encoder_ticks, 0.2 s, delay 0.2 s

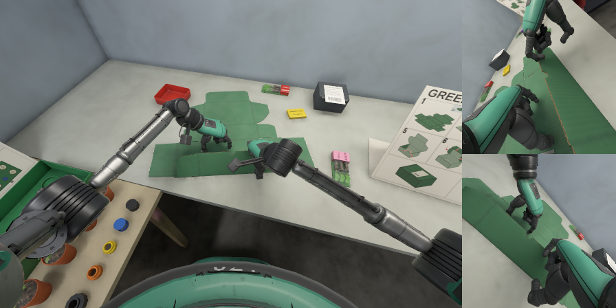R joints 25 35 -52 117 11 -73 47, 425 -64 56, 2 0 -100, 97 22 2, 31, tips 16 18 107, 15 83 107, 6 43 75, -10 40 66, -22 39 60. L joints 40 19 -39 69 67 -68 -58, 522 63 17, 1 -1 -100, -20 98 -1, 50, tips 16 -2 124, 15 -91 126, 6 -44 74, -10 -40 66, -22 -39 59. Torso joints 304. Base. Head 1 51. Camera 101 2 569, 58 2 -81, 2 -100 0
2330,2447,1455,3381,2176,1218,2582,31,16,18,107,15,83,107,6,43,75,-10,40,66,-22,39,60,2507,2269,1599,2838,2807,1274,1388,50,16,-2,124,15,-91,126,6,-44,74,-10,-40,66,-22,-39,59,304,0,0,2048,2064,2625

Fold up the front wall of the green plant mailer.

2351,2434,1462,3360,2196,1212,2567,27,16,18,107,15,76,107,6,44,74,-10,40,66,-21,39,59,2505,2262,1594,2813,2805,1281,1374,48,13,-4,125,16,-91,126,6,-44,73,-10,-40,67,-22,-39,59,303,0,0,2048,2064,2625
